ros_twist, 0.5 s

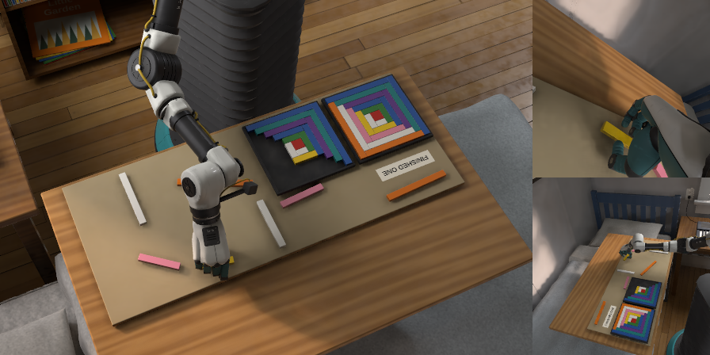R 472 -624 16, 0 0 -100, 78 -62 0, 13, tips 18 27 107, 17 66 108, 6 43 74, -10 41 66, -21 39 59. Base. Camera 936 -1133 1563, -29 42 -86, 78 63 4

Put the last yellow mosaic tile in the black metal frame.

twist: {linear: {x: -0.001, y: 0.000, z: -0.001}, angular: {x: 0.00, y: 0.00, z: 0.00}}
gripper: {position: 0.005}
thumb: {thumb_x: 0.000, thumb_y: 0.009, thumb_z: -0.004}
index: {index_x: 0.003, index_y: -0.010, index_z: 0.000}
middle: {middle_x: 0.000, middle_y: 0.000, middle_z: 0.000}
ring: {ring_x: 0.000, ring_y: 0.000, ring_z: 0.000}
little: {little_x: 0.000, little_y: 0.000, little_z: 0.000}
cmd_vel: {linear: {x: 0.000, y: 0.000}, angular: {z: 0.000}}
